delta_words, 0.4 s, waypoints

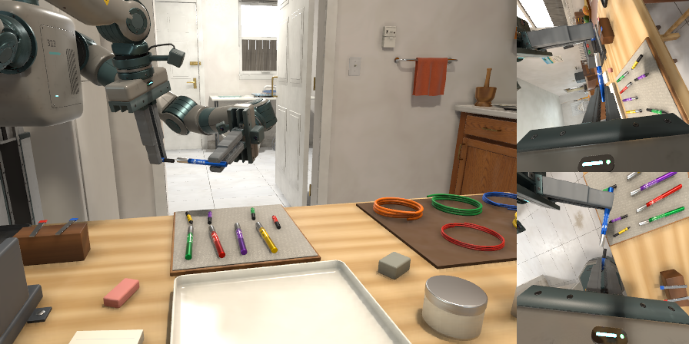R -207 164 718, 9 97 25, -32 26 -91, 7. L -82 170 689, -34 26 -90, 9 97 24, 10. Camera 296, 0 27 96, 100 0 0

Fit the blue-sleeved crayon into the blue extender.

R right 3 tipaway 0 close 7 L right 2 near 6 ccw 2 close 9
